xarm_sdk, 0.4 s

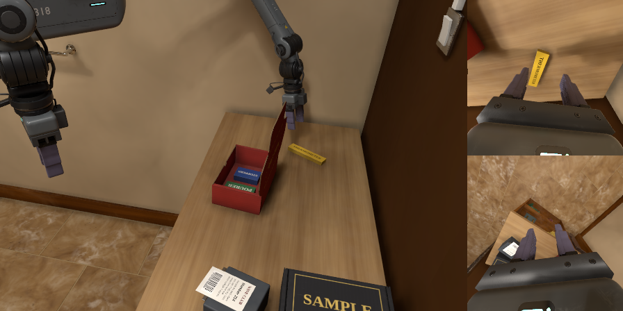R 363 -203 351, 0 0 -100, -99 12 0, 40. L 305 669 114, 23 6 -97, -25 97 0, 64. Base. Camera 1034 -348 797, -59 57 -57, 67 74 4
right.set_servo_cartesian([362.9, -203.5, 350.7, -180.0, 0.2, -96.7])
right.set_gripper_position(359)
left.set_servo_cartesian([304.9, 668.6, 113.5, -179.8, 13.5, -165.2])
left.set_gripper_position(580)
base.move(0.0, 0.0, 0.0)

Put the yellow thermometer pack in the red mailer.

right.set_servo_cartesian([362.8, -203.7, 350.7, -180.0, 0.2, -96.7])
left.set_servo_cartesian([371.9, 666.6, 70.3, -180.0, 17.8, -172.5])
base.move(-0.1, 0.0, 0.0)
